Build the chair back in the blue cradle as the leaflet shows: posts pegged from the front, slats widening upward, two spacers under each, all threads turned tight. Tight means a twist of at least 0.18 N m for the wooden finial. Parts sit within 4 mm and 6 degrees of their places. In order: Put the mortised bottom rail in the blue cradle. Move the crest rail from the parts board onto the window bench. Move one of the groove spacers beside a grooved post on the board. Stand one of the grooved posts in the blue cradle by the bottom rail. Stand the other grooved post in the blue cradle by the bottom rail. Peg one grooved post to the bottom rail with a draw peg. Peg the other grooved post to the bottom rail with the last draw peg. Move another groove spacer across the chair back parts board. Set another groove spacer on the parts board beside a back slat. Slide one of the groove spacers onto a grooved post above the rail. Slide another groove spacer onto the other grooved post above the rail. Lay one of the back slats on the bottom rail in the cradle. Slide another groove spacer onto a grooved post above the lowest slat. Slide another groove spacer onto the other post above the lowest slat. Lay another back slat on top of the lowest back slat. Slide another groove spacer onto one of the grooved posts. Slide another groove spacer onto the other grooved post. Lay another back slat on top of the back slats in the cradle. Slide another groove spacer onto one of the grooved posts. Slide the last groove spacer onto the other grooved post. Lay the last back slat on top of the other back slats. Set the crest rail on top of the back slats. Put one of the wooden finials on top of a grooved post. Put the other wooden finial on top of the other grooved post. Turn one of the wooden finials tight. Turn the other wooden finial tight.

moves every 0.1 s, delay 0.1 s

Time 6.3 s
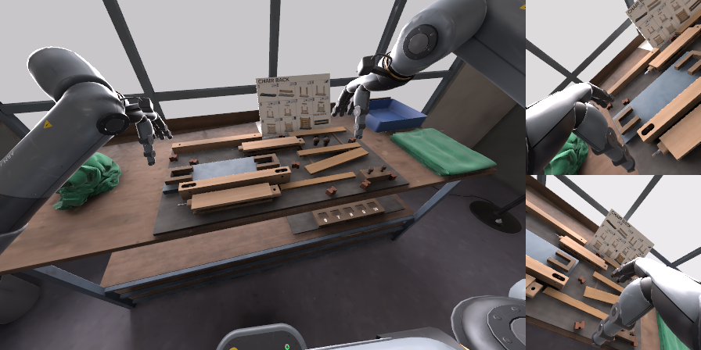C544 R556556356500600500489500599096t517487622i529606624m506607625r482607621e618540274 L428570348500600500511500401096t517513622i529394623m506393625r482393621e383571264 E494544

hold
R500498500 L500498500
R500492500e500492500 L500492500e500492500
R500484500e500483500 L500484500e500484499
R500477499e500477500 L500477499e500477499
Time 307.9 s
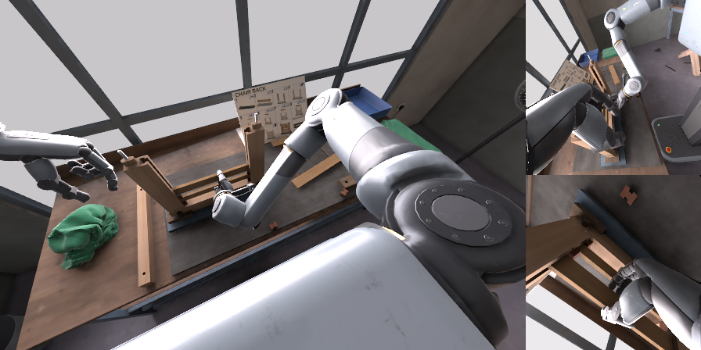C555 R460640341457505590502600496033t517521624i526571625m506570624r486543557e539562332 L418574293514595473424493435018t517478623i526430625m506456575r487459567e378525205 E476555

R500500500t500499500i500502500m500502500
Rt500498500i500503500m500503500
Rt500497500i500503500m500503500
hold
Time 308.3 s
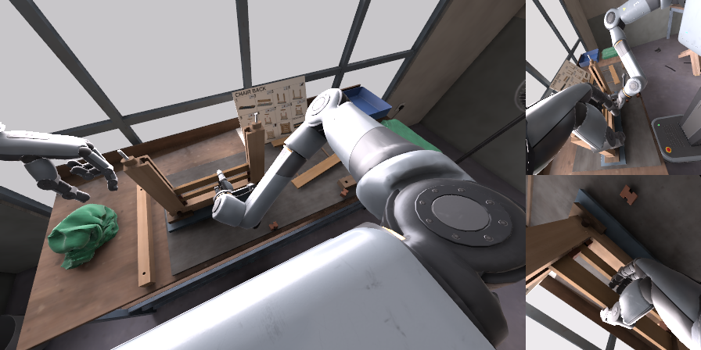C555 R460640341457505590502600496038t517520624i526574625m506574625r486543557e539562332 L418574293514595473424493435018t517478623i526430625m506456575r487459567e378525205 E476555

hold
hold
Ri500499500m500499500
hold
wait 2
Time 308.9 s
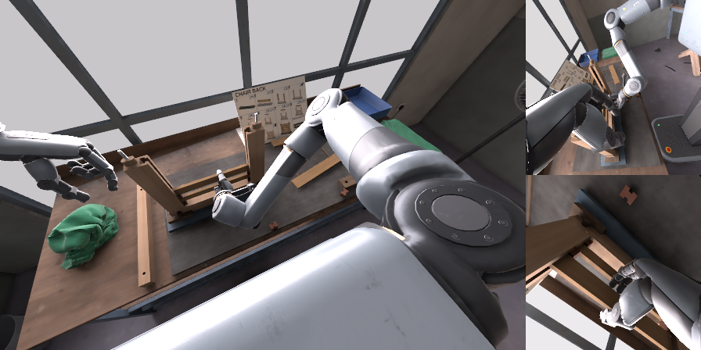C555 R460640341457505590502600496041t517518624i526575625m506575625r486543557e539562332 L418574293514595473424493435018t517478623i526430625m506456575r487459567e378525205 E476555

R502499497
R504499492
R507498486
R509498481r500499501
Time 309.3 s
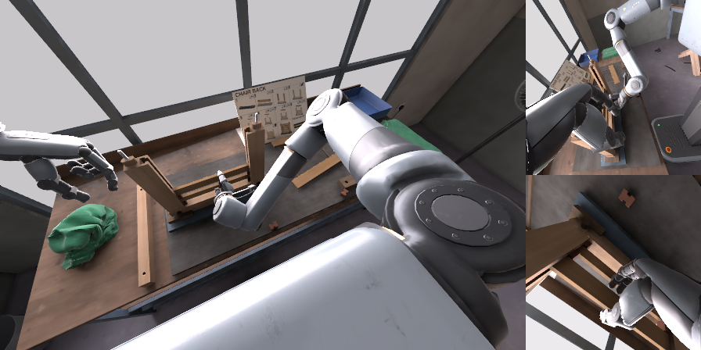C555 R461639338457505590502600496040t517518624i526575625m506575625r486543557e539562332 L418574293514595473424493435018t517478623i526430625m506456575r487459567e378525205 E476555

R509498480r500499505
R507498483m500501500r500497507
R505499489r500498507
Rr500499505
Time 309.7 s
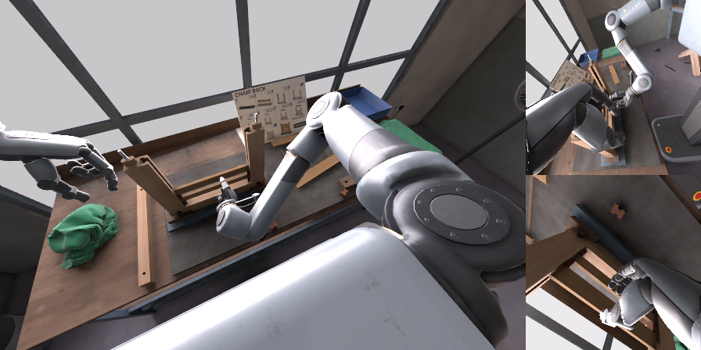C555 R465638331457505590502600496040t517518624i526575625m506575625r487541562e540564332 L418574293514595473424493435018t517478623i526430625m506456575r487459567e378525205 E476555

Rr500500503
hold
Rr500500501
Rt499499500i500502500m500499500
Rt500493501i501509501m500490495
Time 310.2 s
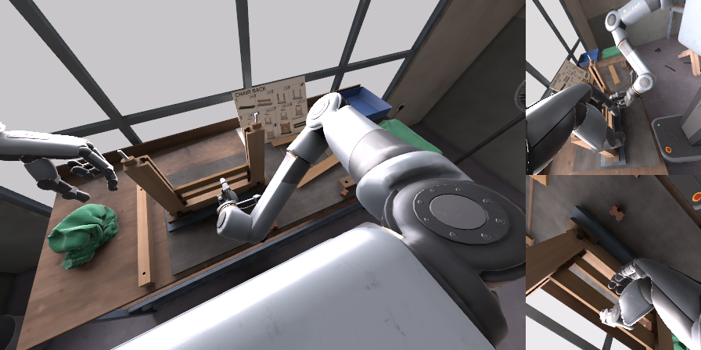C555 R465638330457505590502600496041t517518624i526575625m506576625r487540566e540564332 L418574293514595473424493435018t517478623i526430625m506456575r487459567e378525205 E476555

Rt500482501i502520501m500478480
Rt500474499i502522500m500471462
Rt500477498i502520498m500479458
Rt500485497i501512497m500490474
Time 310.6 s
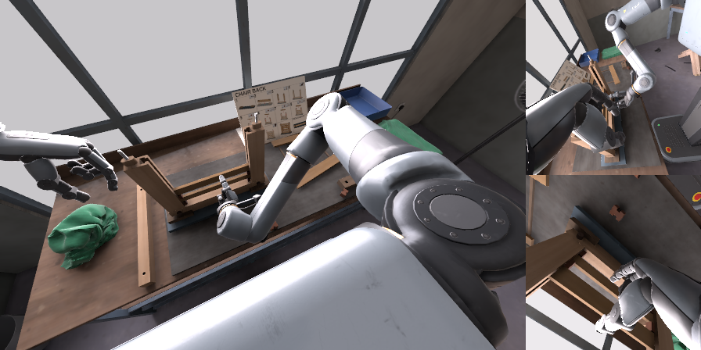C555 R465639330457505590502600496058t517498624i528597626m506548596r487540567e540564332 L418574293514595473424493435018t517478623i526430625m506456575r487459567e378525205 E476555

hold
Rm500500495
hold
hold
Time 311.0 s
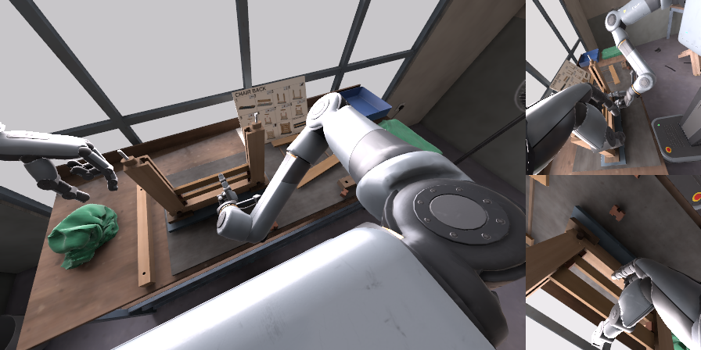C555 R465639330457505590502600496068t517488622i529601625m506544577r487540567e540564332 L418574293514595473424493435018t517478623i526430625m506456575r487459567e378525205 E476555

hold
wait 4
R510502499t500510502i500499500
R522504498t500515502i499493500
R537506498t500517502i499491500e523495502
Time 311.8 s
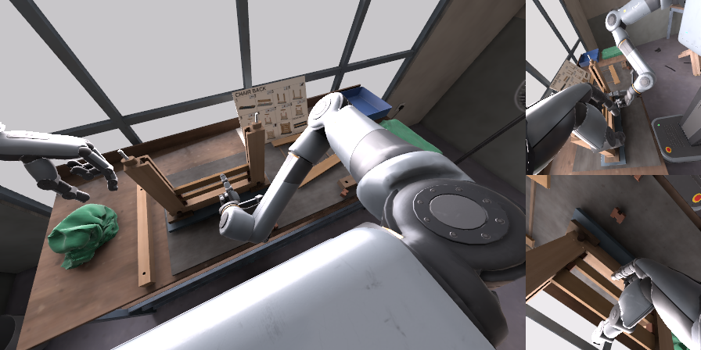C555 R468639330457505590503600496063t517492623i528599626m506544575r487540567e541564332 L418574293514595473424493435018t517478623i526430625m506456575r487459567e379525205 E476555

R548507498t500513500i499492499e531494501
R554506498t500511500i499492499e548503495
R556505498t500512500i499490500e565508488
R557503498t500513500i499489500e571506480
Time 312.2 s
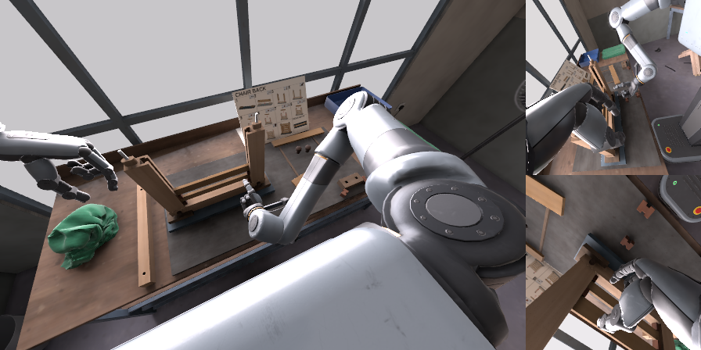C555 R488642329457505590502600496040t517509624i527588625m506544575r487540567e555563332 L418574293514595473424493435018t517478623i526430625m506456575r487459567e378525205 E476555

R557501498500499498500t500510500i499489500e571497474
R556499499499497494500i499489500e569486468
R557497501498495491500t500501499i500495499e564476461
R557496502498493488500t500496500i500498500e559465457
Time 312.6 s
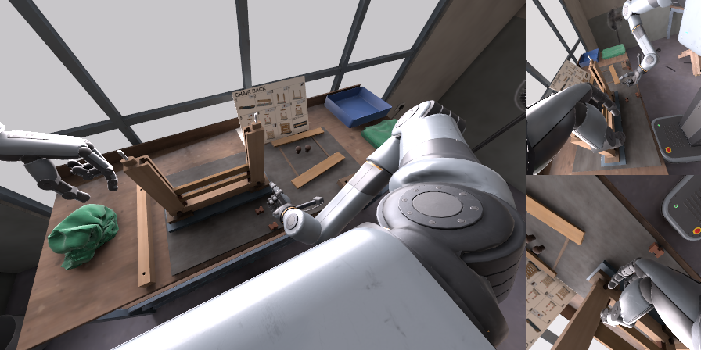C555 R512642329455509589508600494022t517520624i526574625m506544575r487540567e585562321 L418574293514595473424493435018t517478623i526430625m506456575r487459567e378525205 E476555

R557495503497492485500t500498500i500499500e550460452
R557494504496491484500t500507499i499491499m500500499r500500499
R557494505496491484500t500502500i500498500m500500501r500500501
R556494506497491484500t500505499i499495499m500499500r500500499
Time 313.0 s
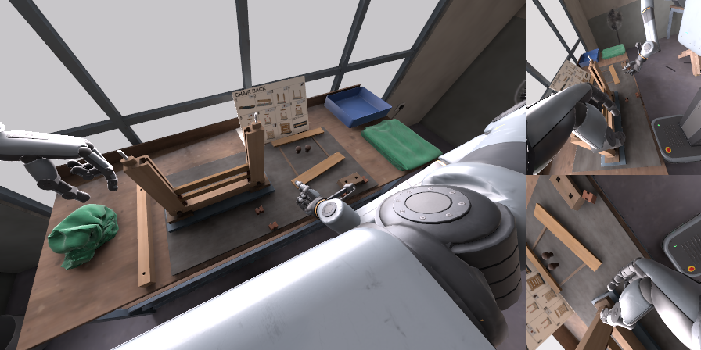C555 R536640331447523582530595492018t517521623i526569625m506544574r487540566e607545302 L418574293514595473424493435018t517478623i526430625m506456575r487459567e378525205 E476555

R555495507497491483500t500498501i500504501m500500501r500500501
R555496508496491483500
R555497510496491483500
R555498511496491483500i500501500
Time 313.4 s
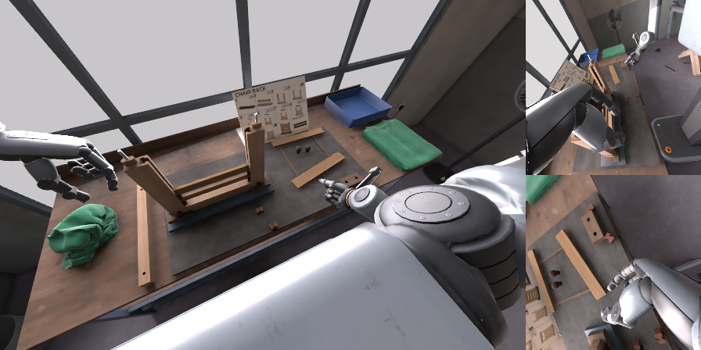C555 R559639334444541572553584494020t517521624i526571625m506544575r487540567e613527283 L418574293514595473424493435018t517478623i526430625m506456575r487459567e378525205 E476555

R555500512496491483500
R554503513496490483500
R553506515496490482500
R551509517496490481500
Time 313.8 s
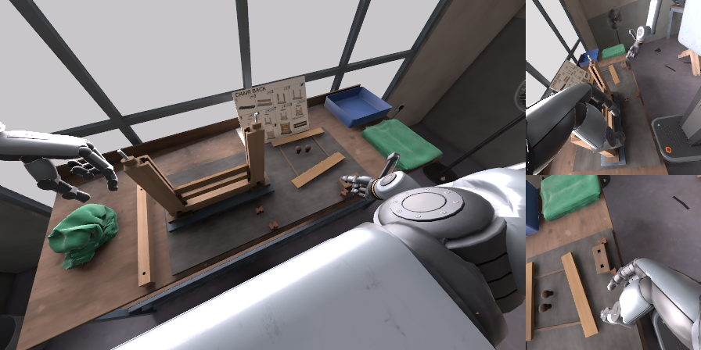C555 R583640339447558561574568499021t517520624i526572625m506544575r487540567e612520276 L418574293514595474424493435018t517478623i526430625m506456575r487459567e378525205 E476555

R549512518496490481500
R547517519496491481500
R545521520496491481500
R541526522496490482500
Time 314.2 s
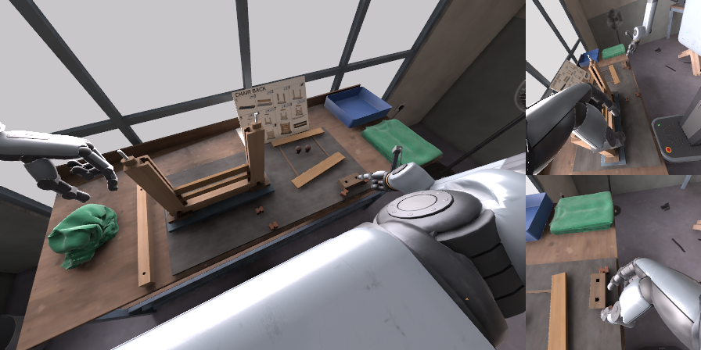C555 R604647346457575550589545508021t517520624i526572625m506544575r487540567e612521281 L418574293514595474424493435018t517478623i526430625m506456575r487459567e378525205 E476555

R538530523496490482500
R533533523497491482500
R528533522497492484500
R519528519497494487500
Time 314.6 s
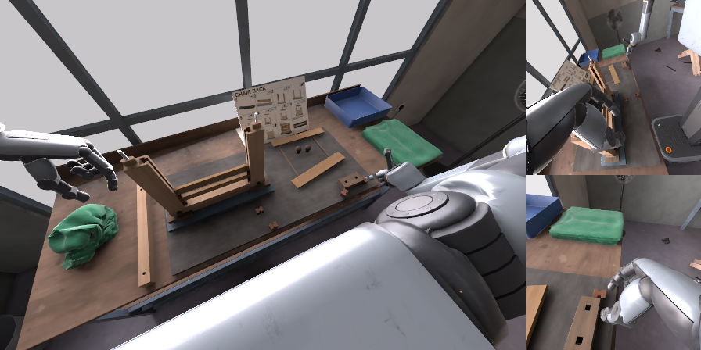C555 R620661356471587540595523520021t517520624i526572625m506544575r487540567e612534290 L418574293514595474424493435018t517478623i526430625m506456575r487459567e378525205 E476555

R512521513498496490500e495522515
R506511506e495513512
R501503502e498503504
hold
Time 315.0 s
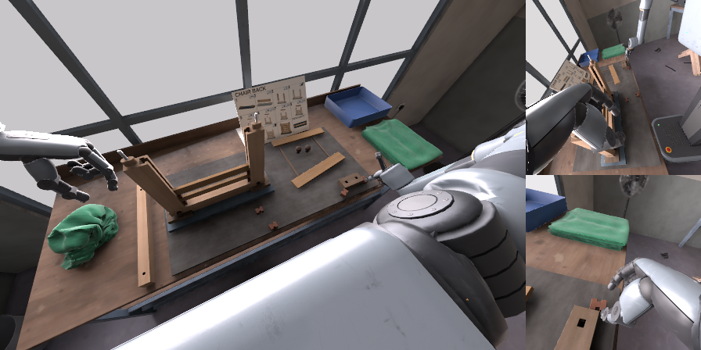C555 R626668360478591536596513525021t517520624i526572625m506544575r487540567e611544296 L418574293514595473424493435018t517478623i526430625m506456575r487459567e378524204 E476555

hold
R499505500
R499509501500499499500
R499513501500498499500
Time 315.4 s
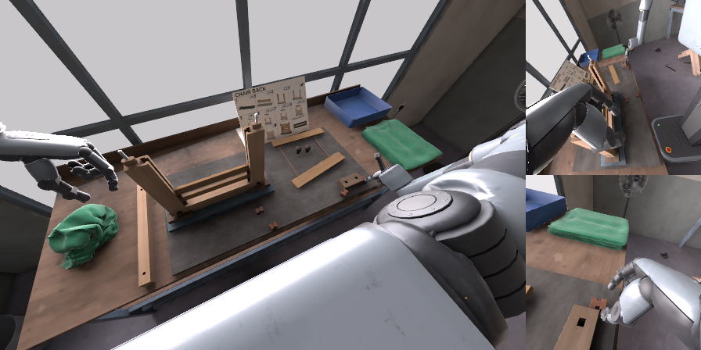C555 R625670360479591536596513525021t517520624i526572625m506544575r487540567e611545296 L418575293514595474424493435018t517478623i526430625m506456575r487459567e378525205 E476555

R498515501
R498515501
R499513502
R499510502
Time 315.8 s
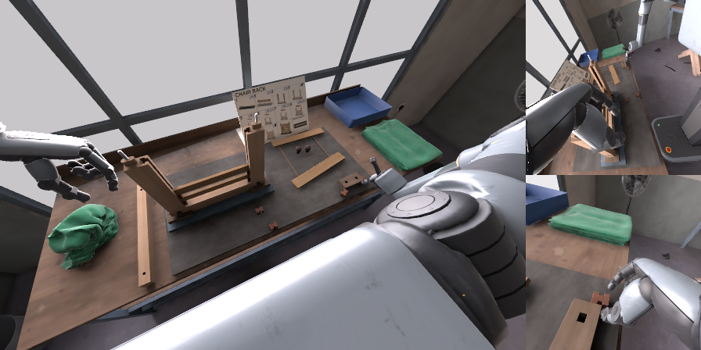C555 R625676361479591536596512527021t517520624i526572625m506544575r487540567e610550298 L418575293514595473424493435018t517478623i526430625m506456575r487459567e378525205 E476555

R499507501
hold
hold
R500500500t500501499
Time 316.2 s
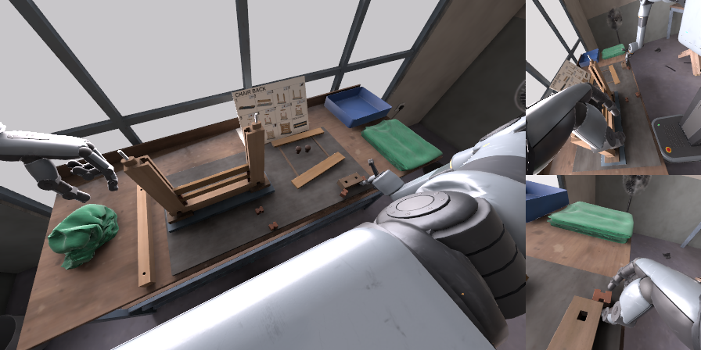C555 R624678361479591536596512527020t517521624i526572625m506544575r487540567e609553299 L418575293514595473424493435018t517478623i526430625m506456575r487459567e378525205 E476555

hold
hold
R500500500
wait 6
R500500500
Rt501501501i500497500
Rt500504501i499494500
hold
Rt500505500i499494500
Rt500506500i499494500
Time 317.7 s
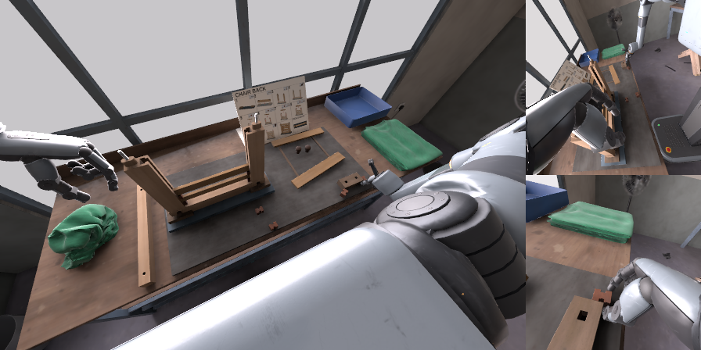C555 R624679361479591536596512527015t517524624i525567625m506544575r487540567e609553299 L418575293514595473424493435018t517478623i526430625m506456575r487459567e378525205 E476555

Ri499494500
Rt500505500i499493500
Rt501506498i500493497m500500499r500500499
Rt502514496i499486495m500500497r500500497
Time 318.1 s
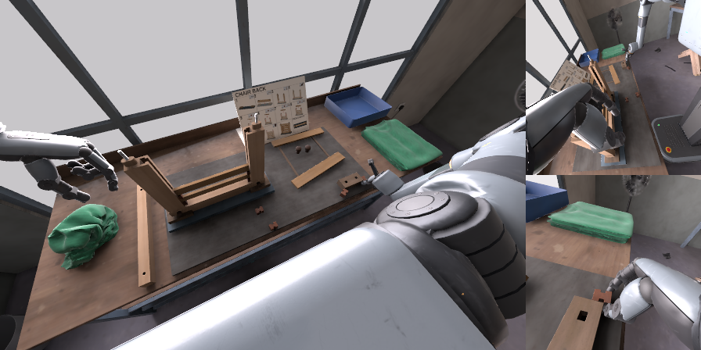C555 R625678361479591536596512526009t516528624i525562626m506544575r487540567e609553299 L418575293514595473424493435018t517478623i526430625m506456575r487459567e378525205 E476555

Rt503521493i499481491
Rm500500497r500500497
Rt503521494i498480492m500500497r500500497
Rt504520494m500500497r500500497
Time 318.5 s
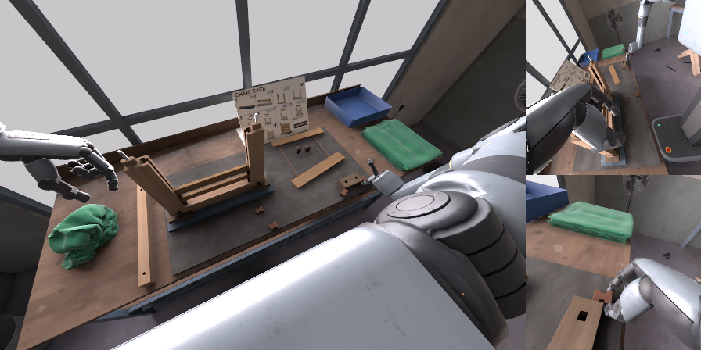C555 R625679361479591536596512526006t515530623i525561625m506544572r487540564e609553299 L418575293514595473424493435018t517478623i526430625m506456575r487459567e378525205 E476555

Rm500500497r500500497
hold
Rm500500497r500500497
hold
hold
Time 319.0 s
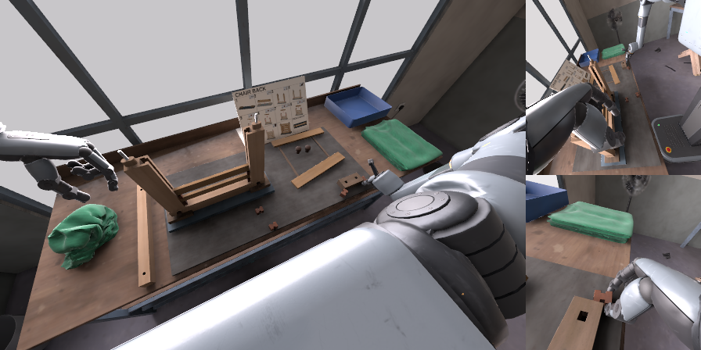C555 R625679361479591536596512526006t515530623i525561625m506544568r487540560e609553299 L418575293514595473424493435018t517478623i526430625m506456575r487459567e378525205 E476555

Rt505519494m500500497r500501498
hold
hold
Rm500501498r500502499
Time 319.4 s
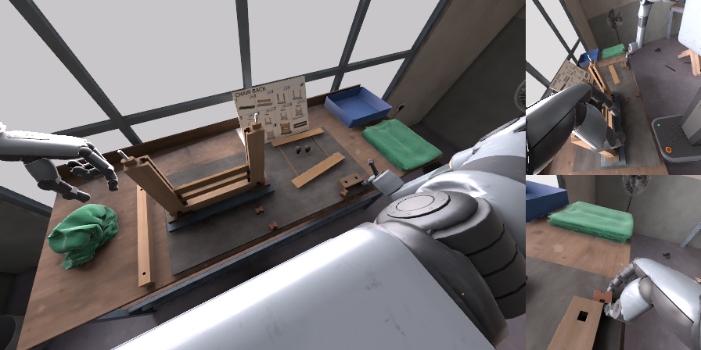C555 R624679361479591536596512526006t515530623i525561625m506544564r487541557e609553299 L418575293514595473424493435018t517478623i526430625m506456575r487459567e378525205 E476555

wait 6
Rt506520494
hold
hold
hold
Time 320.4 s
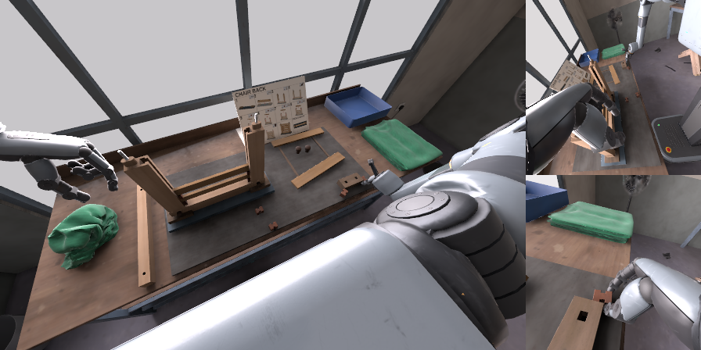C555 R624679361479591536596512526007t516530624i525561625m506545563r486543556e609553299 L418575293514595473424493435018t517478623i526430625m506456575r487459567e378525205 E476555

hold
hold
R500494500 L491498496
R500488500 L481496491
R500481499 L470496486
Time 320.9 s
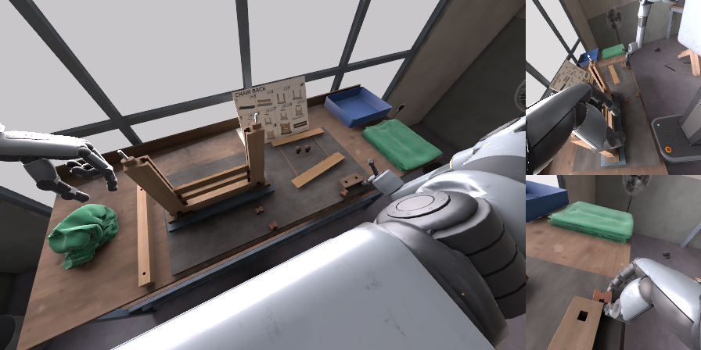C555 R624678361479591536596512526007t516530624i525561625m506545563r486543556e609552299 L416574292513595473424493435018t517478623i526430625m506456575r487459567e378524204 E476555

R500477499 L461498482
R500479499 L457501480
R498484500501500501500 L458503481
R493486505502501502500 L466503486
